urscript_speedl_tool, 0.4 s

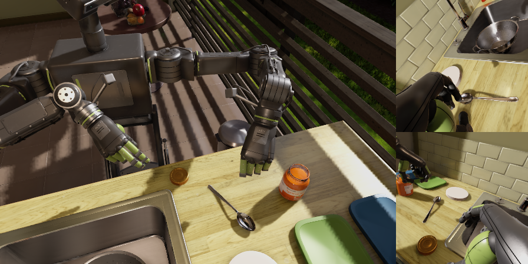R -168 561 456, 48 87 10, 48 -18 -86, 74, tips 15 2 124, 24 91 125, 6 92 125, -10 40 66, -21 39 60. L 124 581 413, -5 100 -4, 34 6 94, 10, tips 17 -29 105, 18 -64 106, 6 -43 73, -10 -40 65, -21 -39 58. Camera 706, 0 73 69, 100 1 0

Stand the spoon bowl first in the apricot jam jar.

speedl(in_tool([0.000, 0.000, 0.000, 0.00, 0.00, 0.00]), a=5) # right
rq_move(58) # right
set_thumb([0.000, 0.000, 0.000]) # right
set_index([0.000, 0.000, 0.000]) # right
set_middle([0.000, 0.000, 0.000]) # right
set_ring([0.000, 0.000, 0.000]) # right
set_little([0.000, 0.000, 0.000]) # right
speedl(in_tool([0.063, -0.051, 0.142, 0.08, -0.70, 0.88]), a=5) # left
rq_move(216) # left
set_thumb([0.000, 0.000, 0.000]) # left
set_index([0.000, 0.000, 0.000]) # left
set_middle([0.000, 0.000, 0.000]) # left
set_ring([0.000, 0.000, 0.000]) # left
set_little([0.000, 0.000, 0.000]) # left
